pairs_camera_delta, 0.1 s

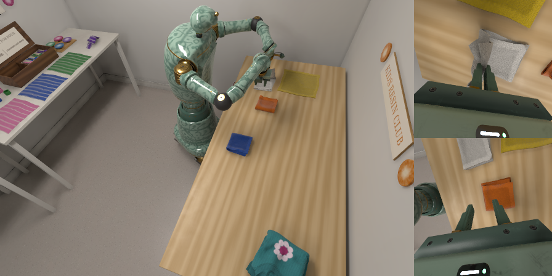R 323 -329 1361, 20 32 93, 94 22 -27, 43. L 411 -466 1560, 14 43 89, -30 88 -37, 6. Base. Camera 1894, -8 -60 -80

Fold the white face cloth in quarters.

R: position x=-4 y=+7 z=-6 rotation rx=+0.5 ry=-0.2 rz=+0.1 | L: position x=-9 y=+26 z=-10 rotation rx=+4.6 ry=+1.1 rz=-1.3 grip=-1 | base forward=+0 left=+0 turn_left=+0.0
